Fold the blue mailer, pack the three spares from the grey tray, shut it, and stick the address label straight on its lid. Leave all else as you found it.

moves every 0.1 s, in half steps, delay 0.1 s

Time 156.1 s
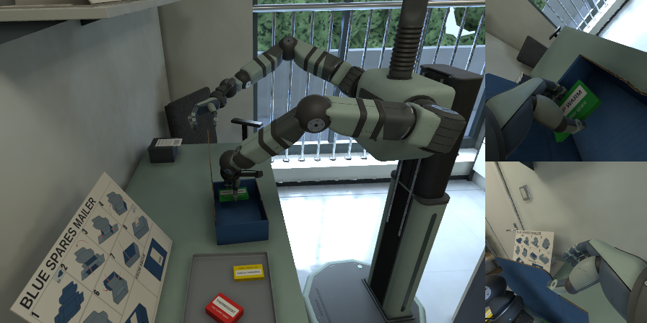C528 R465598498511550414402491482050t513508605i517571606m503571605r490571602e543552576 L486656480500600500513500401052t513494605i518429606m503429605r490429602e540566431

L506562499
L506536499
L503514499
hold
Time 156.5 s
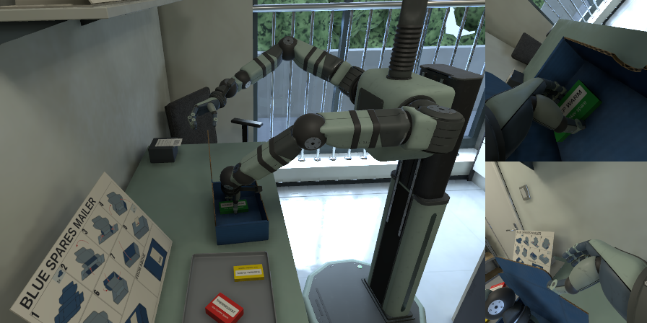C528 R465598498511550414402491482050t513508605i517571606m503571605r490571602e543551576 L486668480500600500513500401052t513494605i518429606m503429605r490429602e539577433

hold
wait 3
L505496496
hold
hold
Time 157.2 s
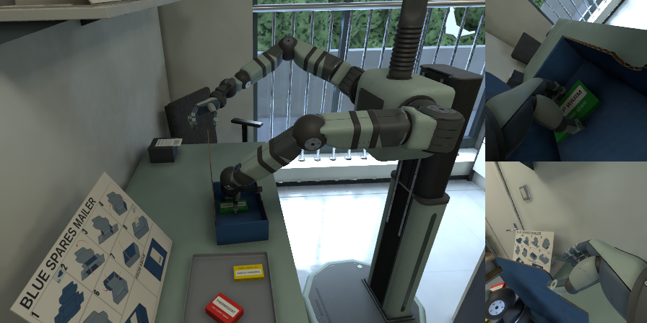C528 R465598498511550414402491482050t513508605i517571606m503571605r490571602e543552576 L486668480500600500513500401052t513494605i518429606m503429605r490429602e539578433

hold
L503496499t500492500i500505500m500502500r500501500
Lt501500500i500501500m500501500r500501500
Lt500501500i500499500m500499500r500499500
L504496498i500499500m500499500
L502480497t499500500i500498500m500498500r500498500
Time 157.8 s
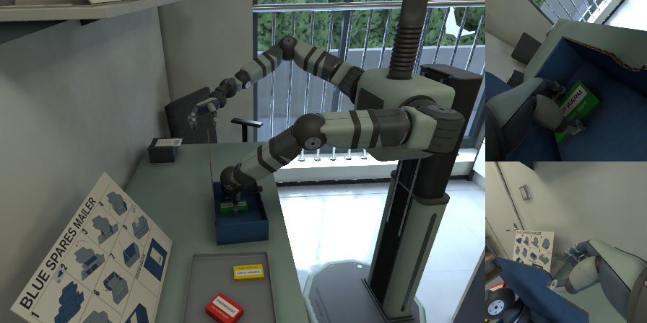C528 R465598498511550414402491482050t513508605i517571606m503571605r490571602e543552576 L486667480500600500513500401055t513497605i518429606m503429605r490429602e539577433

L502458497m500498500r500498500
L503422499t500504500i500495500m500495500r500495500
L504400493500498500500t500508500i500491500m500491500r500490500
L510402466500486500500t500506500
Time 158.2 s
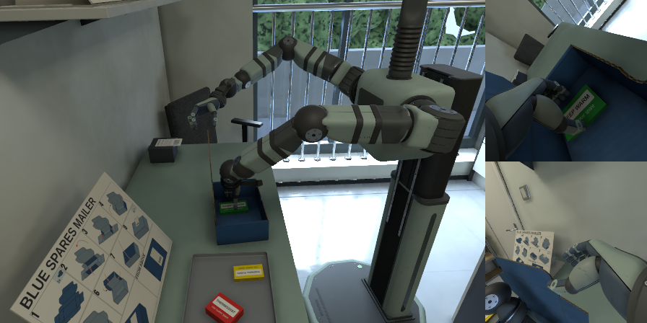C528 R465598498511550414402491482050t513508605i517571606m503571605r490571602e543552576 L486659480500600500513500401058t512497605i518426606m503426605r490426602e539569432

L516422434500472500500e523410450
L525458399500458500500e529424430
L530488376501450498500
L531502368501446498500
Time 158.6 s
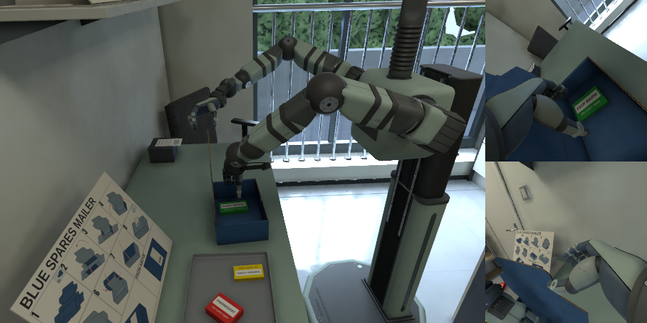C528 R465598498511550414402491482050t513508605i517571606m503571605r490571602e543551576 L489643467499600500532500405072t512503605i518418606m503418605r490418602e545549422

L531502368498444499500
L531502368498444499500
L530502369500444500500
L522502374500440500500
